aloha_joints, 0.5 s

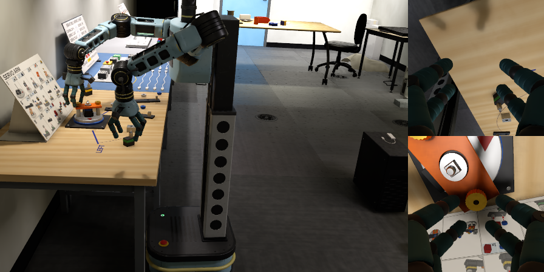R joints 95 11 -111 72 -84 71 167, 540 -30 98, 8 -2 -100, 28 96 0, 41, tips 19 -26 130, 19 31 131, -19 20 131, -19 -20 131. L joints 30 121 -55 123 114 -62 162, 280 439 136, -6 -17 -98, 94 -34 0, 54, tips 19 35 131, 19 -35 131, -19 -35 131, -19 35 131. Torso joints 702. Base. Camera 200 1788 674, -12 -92 -37, -99 11 6
[0.532, 2.106, -0.960, 2.150, 1.996, -1.082, 2.836, 0.49, 0.019, 0.035, 0.131, 0.019, -0.035, 0.131, -0.019, -0.035, 0.131, -0.019, 0.035, 0.131, 1.653, 0.190, -1.932, 1.256, -1.467, 1.246, 2.909, 0.37, 0.019, -0.026, 0.130, 0.019, 0.031, 0.131, -0.019, 0.020, 0.131, -0.019, -0.020, 0.131, 0.702, 0.000, 0.000, 0.000]

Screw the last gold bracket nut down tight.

[0.530, 2.104, -0.961, 2.150, 1.993, -1.078, 2.837, 0.49, 0.019, 0.035, 0.131, 0.019, -0.035, 0.132, -0.019, -0.035, 0.132, -0.019, 0.035, 0.132, 1.626, 0.185, -1.900, 1.232, -1.465, 1.220, 2.248, 0.31, 0.019, -0.025, 0.131, 0.019, 0.025, 0.131, -0.019, 0.025, 0.131, -0.019, -0.025, 0.130, 0.704, 0.000, 0.000, 0.000]
